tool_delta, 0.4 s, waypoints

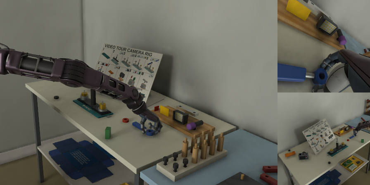R 70 621 1218, 0 100 -1, 99 0 15, 41, tips 13 13 105, 20 66 106, 5 66 105, -8 34 55, -17 33 50. Base. Camera 636, 1 34 94, 100 -3 0

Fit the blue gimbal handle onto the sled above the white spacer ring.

R500500501500501500484t500506500i500493500m500492500r500499499l499500500 B500500500
